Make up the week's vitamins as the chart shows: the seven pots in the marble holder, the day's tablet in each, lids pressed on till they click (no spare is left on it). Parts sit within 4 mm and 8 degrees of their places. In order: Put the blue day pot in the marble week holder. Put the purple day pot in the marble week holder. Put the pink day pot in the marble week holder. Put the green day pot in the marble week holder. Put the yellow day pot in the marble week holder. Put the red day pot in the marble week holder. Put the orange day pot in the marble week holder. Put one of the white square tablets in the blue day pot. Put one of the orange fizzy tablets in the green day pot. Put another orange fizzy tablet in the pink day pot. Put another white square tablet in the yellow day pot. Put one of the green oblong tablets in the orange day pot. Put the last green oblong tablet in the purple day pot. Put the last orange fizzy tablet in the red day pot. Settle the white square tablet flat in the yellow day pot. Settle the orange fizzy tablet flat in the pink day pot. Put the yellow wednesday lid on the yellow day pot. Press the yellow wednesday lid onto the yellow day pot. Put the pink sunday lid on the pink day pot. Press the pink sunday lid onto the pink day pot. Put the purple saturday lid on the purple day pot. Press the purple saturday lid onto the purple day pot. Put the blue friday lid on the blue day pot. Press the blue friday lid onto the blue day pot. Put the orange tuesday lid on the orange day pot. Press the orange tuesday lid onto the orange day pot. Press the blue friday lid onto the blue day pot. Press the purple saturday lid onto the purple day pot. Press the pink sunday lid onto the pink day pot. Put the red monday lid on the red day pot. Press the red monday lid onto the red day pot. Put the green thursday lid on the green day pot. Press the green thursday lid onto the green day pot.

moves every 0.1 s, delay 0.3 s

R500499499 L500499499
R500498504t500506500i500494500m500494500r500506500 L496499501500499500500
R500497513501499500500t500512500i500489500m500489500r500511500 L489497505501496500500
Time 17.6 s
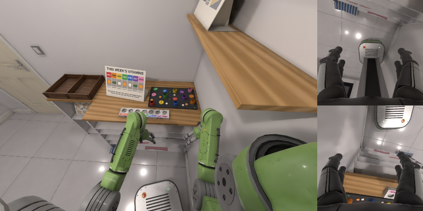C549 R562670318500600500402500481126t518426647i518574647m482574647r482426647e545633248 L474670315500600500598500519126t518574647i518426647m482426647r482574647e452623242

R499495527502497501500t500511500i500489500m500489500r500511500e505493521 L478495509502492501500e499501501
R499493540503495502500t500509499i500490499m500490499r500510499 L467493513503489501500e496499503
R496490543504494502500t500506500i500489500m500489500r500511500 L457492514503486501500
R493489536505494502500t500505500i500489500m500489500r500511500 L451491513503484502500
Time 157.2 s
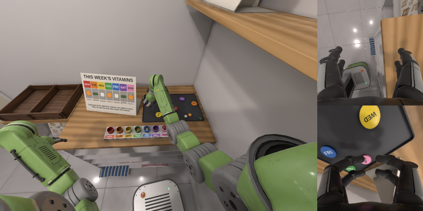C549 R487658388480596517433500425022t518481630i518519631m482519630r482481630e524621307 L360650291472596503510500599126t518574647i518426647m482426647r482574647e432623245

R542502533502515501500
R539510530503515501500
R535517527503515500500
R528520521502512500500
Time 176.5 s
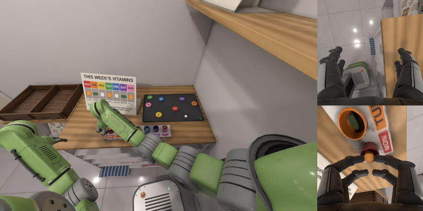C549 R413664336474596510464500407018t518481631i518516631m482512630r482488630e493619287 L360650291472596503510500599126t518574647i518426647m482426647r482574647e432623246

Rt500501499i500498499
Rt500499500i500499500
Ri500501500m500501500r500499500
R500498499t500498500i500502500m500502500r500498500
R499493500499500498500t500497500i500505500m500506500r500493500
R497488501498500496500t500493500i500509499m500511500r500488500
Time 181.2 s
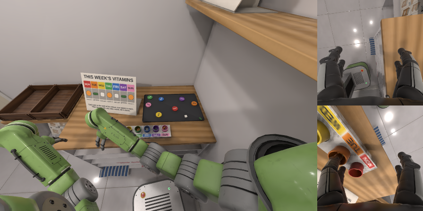C549 R422664321485598508453500412126t518427647i518574647m482574647r482426647e496624279 L360650291472596503510500599126t518574647i518426647m482426647r482574647e432623246

hold
hold
R509496499502500502500
R519493497503500505500
R528495496504500508500
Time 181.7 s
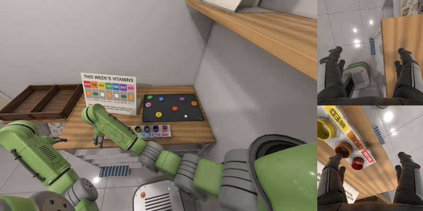C549 R422658321484598508453500412126t518426647i518574647m482574647r482426647e495622280 L360650291472596503510500599126t518574647i518426647m482426647r482574647e432623246

R532497495505500509500
R530501495505500509500
R524504496504500508500
R515510498503500506500
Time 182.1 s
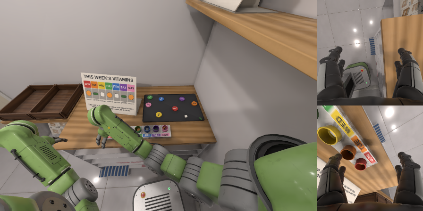C549 R428656320478597512453500412126t518426647i518574647m482574647r482426647e502628277 L360650291473596503510500599126t518574647i518426647m482426647r482574647e432623246

R507515499502500503500
R502515499501500501500
R501513499
R501510499
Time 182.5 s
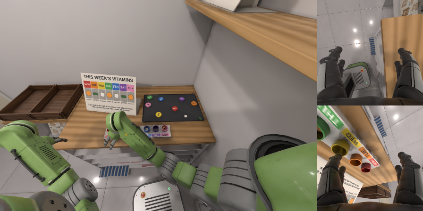C549 R437658319467593518453500412126t518426647i518574647m482574647r482426647e514637271 L360650291472596503510500599126t518574647i518426647m482426647r482574647e431623246

R502508499
R502504499
R501501500
R501500502
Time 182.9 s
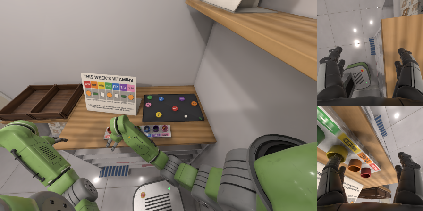C549 R437663319466592518453500412126t518426647i518574647m482574647r482426647e517639269 L360650291472596503510500599126t518574647i518426647m482426647r482574647e432623246

R501500504t501501500
R501500505
R502500506
R502500506
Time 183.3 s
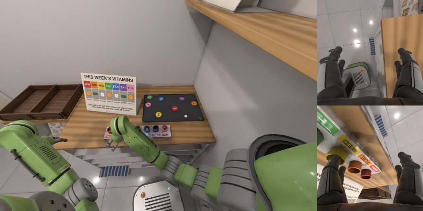C549 R437665320466592519453500412126t518425647i518574647m482574647r482426647e517640270 L360650291472596503510500599126t518574647i518426647m482426647r482574647e432623246

R501500504
R501499502t500501500
R501498501
R501492500t500501500
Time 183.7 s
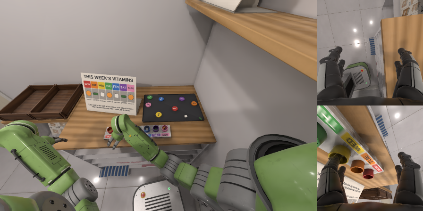C549 R437665322466592518453500412126t518426646i518574647m482574647r482426647e517639271 L360650291472596503510500599126t518574647i518426647m482426647r482574647e432623246

R501484499
R501476497
R502473497t500499500
R505481505498500497500
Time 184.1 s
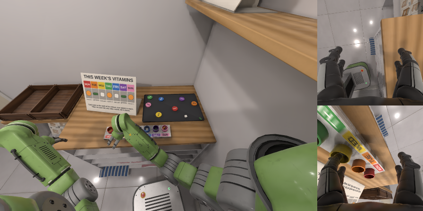C549 R437664323466592518453500412126t519426646i518574647m482574647r482426647e516639271 L360650291472596503510500599126t518574647i518426647m482426647r482574647e432623246

R508492515496500493500
R512498525494500489500
R515498530494500488500
R515499528494500489500
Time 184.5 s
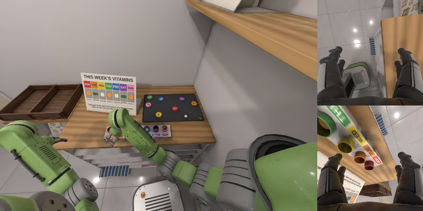C549 R438655323467593518453500412126t519426646i518574647m482574647r482426647e513635274 L360650291472596503510500599126t518574647i518426647m482426647r482574647e432623246

R512499522495500490500
R508499512
R504498504499500498500
hold
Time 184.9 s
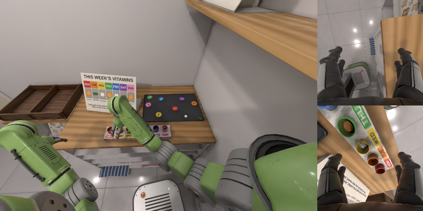C549 R444655334482598509453499412126t519426646i518574647m482574647r482426647e508627283 L360650291472596503510500599126t518574647i518426647m482426647r482574647e432623246

hold
hold
R493501505501503500500
R484501512501506500500
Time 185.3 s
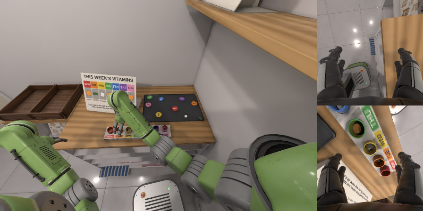C549 R446654337487599506453499412126t519426646i518574647m482574647r482426647e506623286 L360650291472596503510500599126t518574647i518426647m482426647r482574647e432623245

R476501517501508501500
R472502520501509502500
R471502521501510502500
R474502519501510502500
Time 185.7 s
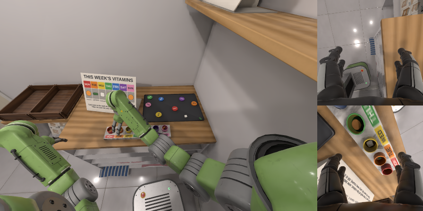C549 R442655340488599507449500414126t519426646i518574647m482574647r482426647e503622288 L360650291472596503510500599126t518574647i518426647m482426647r482574647e432623246

R481507514502509502500
R489513509502508502500
R496517504501506502500
R499518501
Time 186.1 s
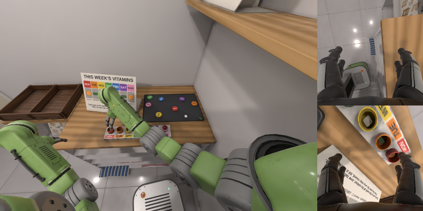C549 R431656349488599509438500421126t519426646i518574647m482574647r482426647e495614294 L360650291472596503510500599126t518574647i518426647m482426647r482574647e432623245

R501516500501501501500
R501512499
R501510498
R501507499
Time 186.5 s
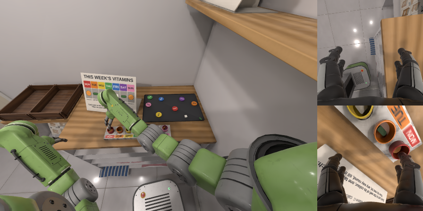C549 R427662351488599511432500427126t519426646i518574647m482574647r482426647e493613295 L360650291472596503510500599126t518574647i518426647m482426647r482574647e432623245

R502503499
hold
R503500498
R504499497
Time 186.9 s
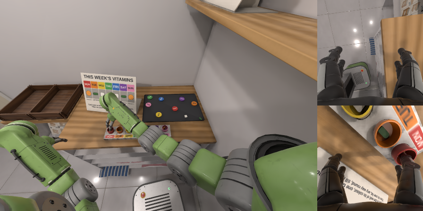C549 R427668351488599512432500427126t519426646i518574647m482574647r482426647e494615294 L360650291472596503510500599126t518574647i518426647m482426647r482574647e432623245

hold
hold
R502493499
R502485499
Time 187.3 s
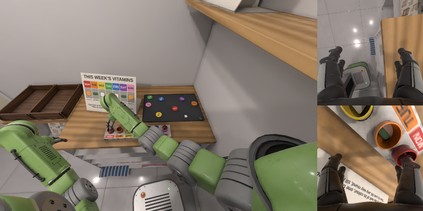C549 R428668351487598512432500427126t519426646i518574647m482574647r482426647e495616294 L360650291472596503510500599126t518574647i518426647m482426647r482574647e432623245

R501476499
R501473499
R501481499
R501492499
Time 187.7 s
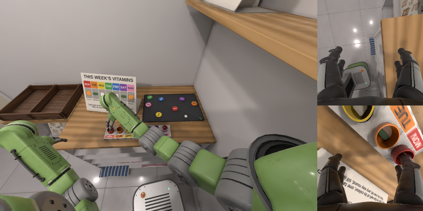C549 R428665351487598512432500427126t519426646i518574647m482574647r482426647e495615294 L360650291472596503510500599126t518574647i518426647m482426647r482574647e432623245

hold
hold
R508496492500503500500
R516493484500505500500
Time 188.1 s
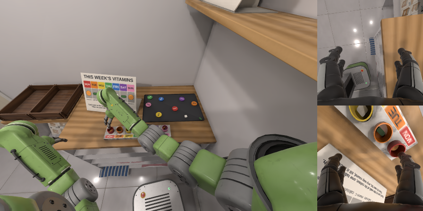C549 R428658351487598512432500427126t519426646i518574647m482574647r482426647e494613295 L360650291472596503510500599126t518574647i518426647m482426647r482574647e432623246

R525494475500507500500
R530497469500509500500
R531500467500510500500
R529501470499509499500
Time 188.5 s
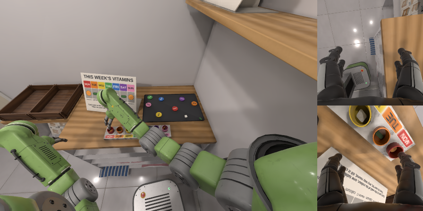C549 R431657348488598512429500430126t519426646i518574647m482574647r482426647e496616292 L360650291472596503510500599126t518574647i518426647m482426647r482574647e432622245

R524506476499509499500
R518511482499508499500
R511517489499506499500
R504520495500504499500
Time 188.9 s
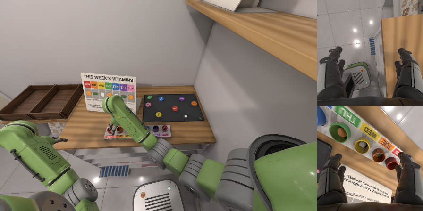C549 R443656336488598514420500439126t519426646i518574647m482574647r482426647e505627283 L360650291472596503510500599126t518574647i518426647m482426647r482574647e432623246

R502519499
R501514499
R502510499
R501507499
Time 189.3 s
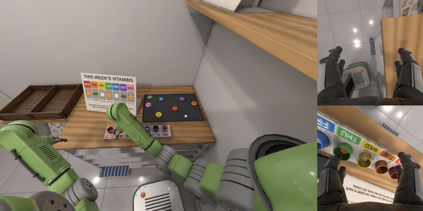C549 R447663331491598515415500447126t519426646i518574647m482574647r482426647e509632279 L360650291472596503510500599126t518574647i518426647m482426647r482574647e432623246

hold
R501501499
R500500498
R500500496
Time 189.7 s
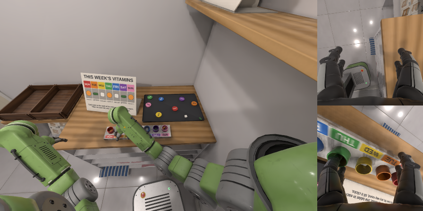C549 R447668331491598515415500447126t519426646i518574647m482574647r482426647e510634278 L360650291472596503510500599126t518574647i518426647m482426647r482574647e432623246

hold
R501498498t500501501
R501492499
R501485499
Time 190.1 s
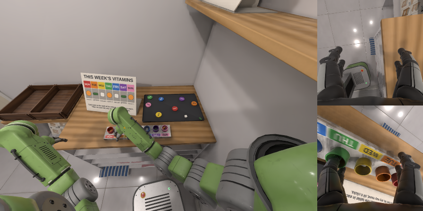C549 R447668330491598515415500447126t518425646i518574647m482574647r482426647e510634277 L360650291472596503510500599126t518574647i518426647m482426647r482574647e432623246

R501477499
R501473499t500500499
R501481499
R501492500
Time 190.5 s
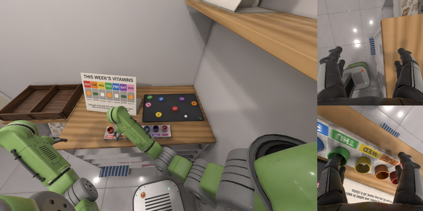C549 R447665330491598515415500447126t518426647i518574647m482574647r482426647e510633278 L360650291472596503510500599126t518574647i518426647m482426647r482574647e432623246

hold
hold
R510496500
R520493501501500501500
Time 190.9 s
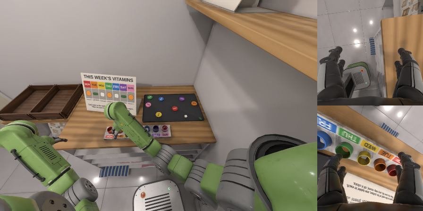C549 R447658330491598515415500447126t518426646i518574647m482574647r482426647e508630279 L360650291472596503510500599126t518574647i518426647m482426647r482574647e432623246

R528494501502500502500
R532499502503500502500
R528506502503500502500
R520512501503500501500
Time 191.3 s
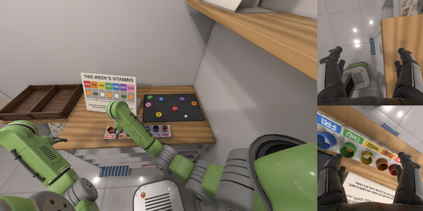C549 R449657330491598515415500447126t518426646i518574647m482574647r482426647e511631278 L360650291472596503510500599126t518574647i518426647m482426647r482574647e432623246

R511516500
R504518499501500500500
R501516499
R501513499
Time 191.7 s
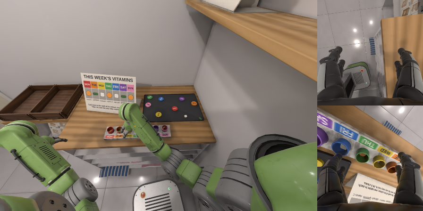C549 R460658331487597519415499447126t518426646i518574647m482574647r482426647e519636275 L360649291472596503510500599126t518574647i518426647m482426647r482574647e431623246

R501509499
R502507499
R501503499
R501501499
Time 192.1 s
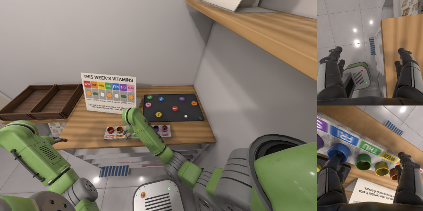C549 R462665331487597521415500447126t518426646i518574647m482574647r482426647e521639273 L360650291472596503510500599126t518574647i518426647m482426647r482574647e432623246

R501500498
R502500496
Rt500500501
R502498497
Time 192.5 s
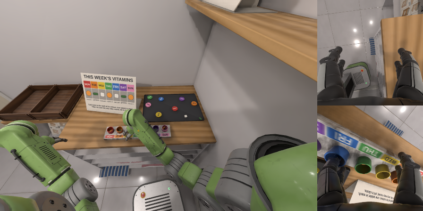C549 R462667331487597521415500447126t518426646i518574647m482574647r482426647e522640272 L360650291472596503510500599126t518574647i518426647m482426647r482574647e432623246

R502493498
R501485499
R501477500
R501473499
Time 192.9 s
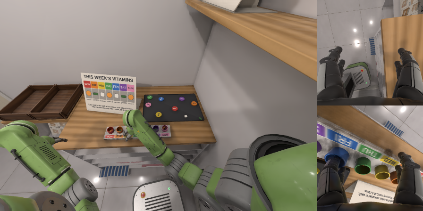C549 R462667330487597521415500447126t518425647i518574647m482574647r482426647e522640272 L360650291472596503510500599126t518574647i518426647m482426647r482574647e432623246

R501481499
hold
hold
hold
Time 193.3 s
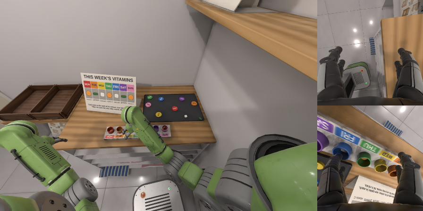C549 R463659330487597521415500447126t518426647i518574647m482574647r482426647e521637273 L360650291472596503510500599126t518574647i518426647m482426647r482574647e432623246

hold
R510496504500498501500
R520494508501496501500
R531495513501494501500
R539498517501493500500
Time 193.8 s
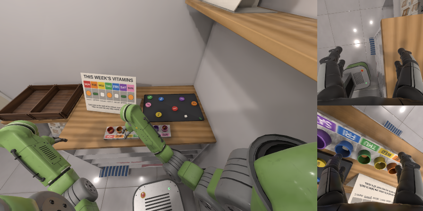C549 R463657330487597520415500447126t518426647i518574647m482574647r482426647e520636273 L360650291472596503510500599126t518574647i518426647m482426647r482574647e432623246

R545499521501492501500
R547499522501491501500
R547499522502491501500
R546500521502491500500
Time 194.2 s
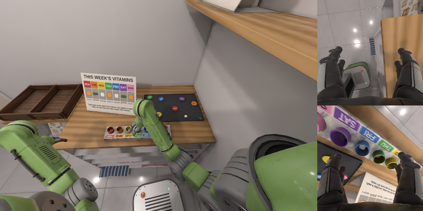C549 R476656337484597520421500439126t518426647i518574647m482574647r482426647e526637274 L360650291472596503510500599126t518574647i518426647m482426647r482574647e432623246

R544499519502492500500
R541499518501492500500
R538500517501493501500
R534499516501494501500
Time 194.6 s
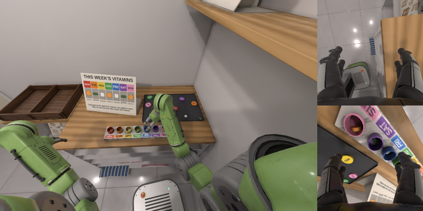C549 R495656346480596520430500429126t518426647i518574647m482574647r482426647e534637274 L360650291472596503510500599126t518574647i518426647m482426647r482574647e431623246

R530500513501494500500
R526501511501495500500
R519506508501496500500
R512512504
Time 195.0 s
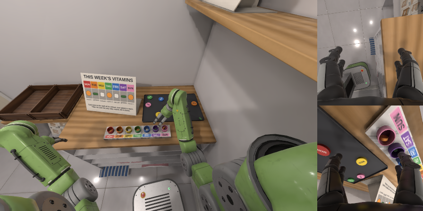C549 R510656353476595518437499422126t518426647i518574647m482574647r482426647e539636277 L360650291472596503510500599126t518574647i518426647m482426647r482574647e431623246

R506514501501499500500
R502512500
R500510499500500500500
R500508499
